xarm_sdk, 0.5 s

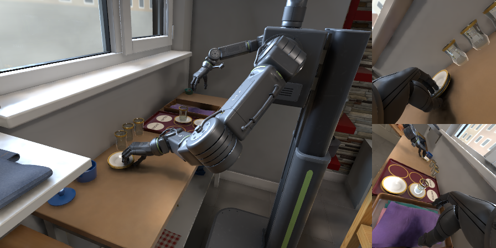R 436 -332 151, 0 0 -100, 57 82 0, 70, tips 13 -2 105, 20 80 106, 6 81 105, -8 34 55, -18 33 50. L 508 279 21, 44 12 -89, -86 -23 -45, 18, tips 13 -24 105, 18 -55 106, 3 -56 106, -11 -56 102, -23 -57 92. Base. Camera 107 874 514, 28 -86 -43, -94 -34 5
right.set_servo_cartesian([436.1, -331.8, 151.5, 179.9, 0.0, 145.0])
right.set_gripper_position(736)
right.move_thumb(12.6, -1.9, 104.7)
right.move_index(20.2, 80.2, 105.6)
right.move_middle(5.7, 80.7, 105.1)
right.move_ring(-7.9, 33.8, 55.3)
right.move_little(-17.7, 32.5, 49.9)
left.set_servo_cartesian([508.0, 279.0, 20.5, -153.2, 0.0, -75.3])
left.set_gripper_position(194)
left.move_thumb(12.5, -24.2, 104.6)
left.move_index(17.9, -54.9, 105.5)
left.move_middle(3.3, -55.5, 105.6)
left.move_ring(-10.6, -55.6, 102.4)
left.move_little(-23.1, -56.5, 91.6)
base.move(0.0, 0.0, 0.0)

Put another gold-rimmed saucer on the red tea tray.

right.set_servo_cartesian([436.2, -331.7, 151.5, 179.9, -0.1, 145.0])
right.set_gripper_position(734)
right.move_thumb(12.7, -1.9, 104.7)
right.move_index(20.2, 80.3, 105.6)
right.move_middle(5.6, 80.1, 105.1)
right.move_ring(-7.9, 33.8, 55.4)
right.move_little(-17.6, 32.5, 49.9)
left.set_servo_cartesian([509.3, 278.6, 33.7, -152.9, -0.3, -75.2])
left.set_gripper_position(360)
left.move_thumb(12.4, -16.5, 104.7)
left.move_index(18.0, -62.4, 105.6)
left.move_middle(3.2, -62.4, 105.4)
left.move_ring(-10.6, -63.1, 102.5)
left.move_little(-23.2, -64.3, 91.6)
base.move(0.0, -0.1, 0.0)
